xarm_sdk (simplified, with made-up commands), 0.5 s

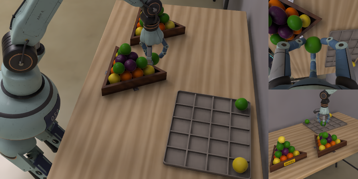R 418 247 172, 8 3 -100, 84 -53 5, 47, tips 0 -32 146, 27 16 146, -28 16 146. Base. Camera 614 -895 1113, -17 69 -70, 97 24 0
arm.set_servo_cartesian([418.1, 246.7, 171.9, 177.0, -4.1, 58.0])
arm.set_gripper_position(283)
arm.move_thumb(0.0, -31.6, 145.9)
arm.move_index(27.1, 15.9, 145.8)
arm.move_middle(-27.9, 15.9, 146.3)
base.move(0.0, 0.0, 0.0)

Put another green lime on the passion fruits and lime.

arm.set_servo_cartesian([305.2, 265.0, 193.7, 179.8, -0.4, 62.4])
arm.set_gripper_position(195)
arm.move_thumb(0.0, -23.8, 143.5)
arm.move_index(17.0, 9.9, 142.4)
arm.move_middle(-17.3, 9.7, 142.6)
base.move(-0.2, 0.0, 0.0)
